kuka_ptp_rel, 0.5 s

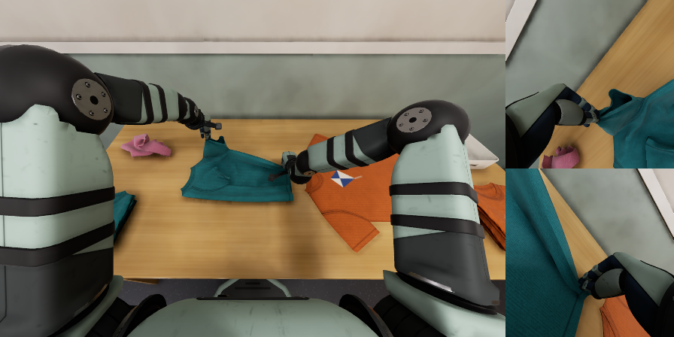R joints 120 14 31 109 30 40 -5, 577 -132 26, 28 0 -96, 96 0 28, 0, tips 11 35 103, 18 38 104, 3 41 106, -11 38 102. L joints 139 -2 4 89 4 -12 1, 629 172 144, 0 0 -100, -100 1 0, 0, tips 9 -34 106, 15 -41 105, 2 -44 107, -11 -38 102. Torso joints 658. Base. Head 0 52. Camera 130 0 584, 61 0 -79, 0 -100 0

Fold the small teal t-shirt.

R: PTP_REL {A1 -0.03, A2 -0.01, A3 -0.01, A4 -0.06, A5 -0.04, A6 -0.04, A7 -0.03}
L: PTP_REL {A1 7.23, A2 0.06, A3 0.77, A4 16.87, A5 0.44, A6 11.82, A7 1.36}
L: GRIP(0.1)
